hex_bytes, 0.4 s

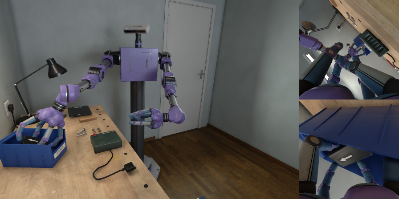R -530 447 709, -49 79 -36, 62 2 -78, 73, tips 0 -44 178, 67 0 179, 0 48 179, -65 0 178. L -84 442 962, -99 13 -2, 13 99 -1, 0, tips 0 -28 161, 32 -5 189, -1 -37 191, -32 -4 189. Camera 545, 1 30 95, 100 -3 0

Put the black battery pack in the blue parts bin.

7FC7FE8038008008007BE8007728007C680080280284680585F7FF801800800800800800800FFF800811814800800800800800800800800800
